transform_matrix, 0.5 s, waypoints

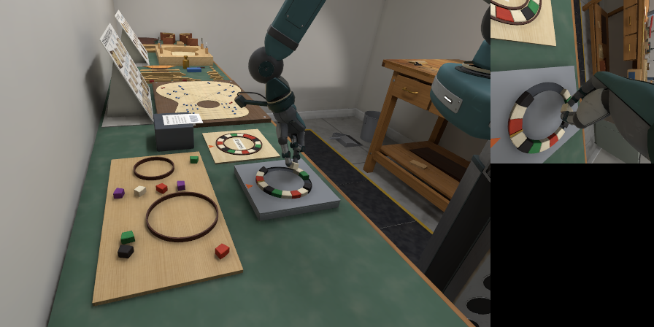R 436 127 72, -24 46 -86, -46 -83 -32, 5, tips 15 33 124, 16 61 125, 7 45 64. Base. Camera 376 767 429, 23 -83 -51, -95 -31 6
matrix: 0.855 -0.461 -0.237 0.436 -0.319 -0.829 0.460 0.127 -0.408 -0.318 -0.856 0.072; gripper: 0.005; thumb: 0.015 0.033 0.124; index: 0.016 0.061 0.125; middle: 0.007 0.045 0.064
base: 0.000 0.000 0.000

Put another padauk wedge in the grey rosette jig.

matrix: 0.675 -0.695 -0.249 0.391 -0.649 -0.719 0.249 0.131 -0.352 -0.007 -0.936 0.059; gripper: 0.000; thumb: 0.015 0.039 0.123; index: 0.016 0.055 0.124
